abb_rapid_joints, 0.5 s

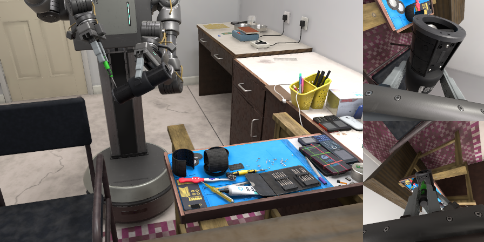R joints 129 14 -116 125 -49 -9 -53, 496 -35 299, 45 29 -84, -87 33 -36, 16. L joints 28 -3 -22 126 11 -104 -110, 571 99 234, 72 -24 -65, 50 -47 73, 69. Torso joints 662. Camera 1620 47 611, -88 15 -46, 18 98 -3
T_ROB_R: MoveAbsJ [129.3,13.5,-115.5,125.4,-48.9,-9.3,-53.1], vmax, fine, tool0;
T_ROB_R: g_MoveTo 15.6;
T_ROB_L: MoveAbsJ [28.1,-3.1,-22.5,126.1,11.4,-103.8,-109.8], vmax, fine, tool0;
T_ROB_L: g_MoveTo 69.2;
Set_torso [661.8];

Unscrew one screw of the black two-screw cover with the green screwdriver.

T_ROB_R: MoveAbsJ [130.8,12.5,-117.9,126.4,-46.7,-12.0,-118.6], vmax, fine, tool0;
T_ROB_R: g_MoveTo 0.0;
T_ROB_L: MoveAbsJ [27.9,-3.9,-21.7,126.5,12.2,-104.1,-111.0], vmax, fine, tool0;
T_ROB_L: g_MoveTo 50.3;
